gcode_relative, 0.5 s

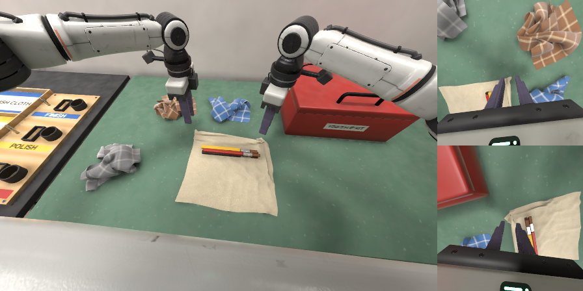R 509 -114 886, -1 0 -100, -92 39 1, 31. L 539 154 878, 0 0 -100, 100 -2 0, 30. Base. Head 6 54. Camera 142 7 1268, 58 6 -81, 10 -99 0

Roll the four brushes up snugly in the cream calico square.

T1 G91 G1 X15.9 Y-5.6 Z-7.5 A0.1 B-0.3 C20.1 S31.0
T2 G91 G1 X4.1 Y-18.0 Z-11.3
